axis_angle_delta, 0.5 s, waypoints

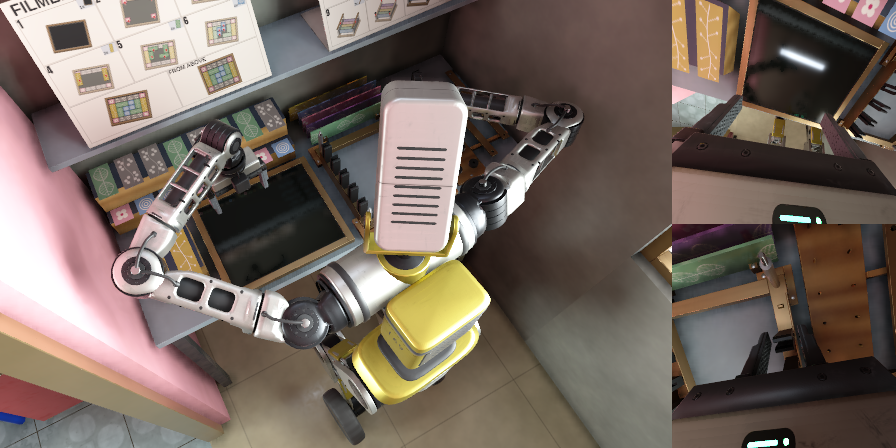R 424 -360 897, 36 -3 -93, -10 -99 0, 38. L 403 167 1054, 0 0 -100, 0 -100 0, 110. Base. Camera -214 311 2049, 39 -25 -89, -56 -83 -1

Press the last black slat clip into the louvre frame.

right position: 0.0 0.0 2.2; rotation: 0.15 0.98 0.11 0.2
left position: 0.0 0.0 0.0
base: 0.0 0.0 0.0
